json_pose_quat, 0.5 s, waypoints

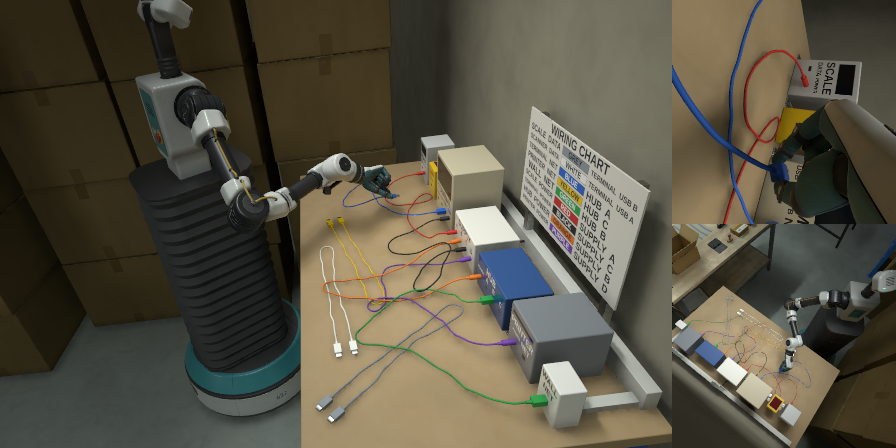R 464 -451 916, 46 -56 -69, 77 64 -1, 2, tips 6 35 123, 19 57 125, 7 45 62, -10 43 56, -22 42 51. Base. Camera -354 -1494 1658, 43 73 -53, 83 -56 -10
{"arm": {"position": [0.464, -0.451, 0.916], "rotation": [0.352, 0.390, 0.834, -0.169], "gripper": 0.002, "thumb": [0.006, 0.035, 0.123], "index": [0.019, 0.057, 0.125], "middle": [0.007, 0.045, 0.062], "ring": [-0.010, 0.043, 0.056], "little": [-0.022, 0.042, 0.051]}, "base": [0.000, 0.000, 0.000]}

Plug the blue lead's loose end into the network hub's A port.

{"arm": {"position": [0.532, -0.466, 0.929], "rotation": [0.379, 0.201, 0.899, -0.088], "gripper": 0.000, "thumb": [0.016, 0.062, 0.112], "index": [0.021, 0.029, 0.111], "middle": [0.007, 0.045, 0.063], "ring": [-0.011, 0.042, 0.056]}}
